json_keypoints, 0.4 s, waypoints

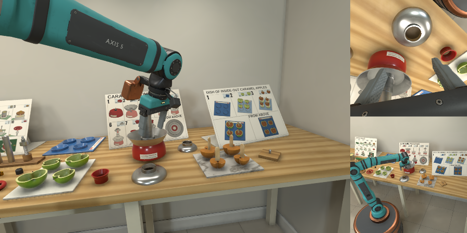R 528 7 169, 6 34 -94, -99 17 0, 82. Base. Camera 34 -339 337, 87 44 -21, 44 -89 -6
{"arm": {"points": [520.7, -34.0, 282.0, 578.4, -1.8, 169.5, 477.6, 15.8, 169.4]}, "base": [0.0, 0.0, 0.000]}

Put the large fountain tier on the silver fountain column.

{"arm": {"points": [489.8, -70.0, 217.0, 548.5, -28.8, 108.0, 447.6, -11.3, 108.4]}, "base": [0.1, -0.1, 0.000]}
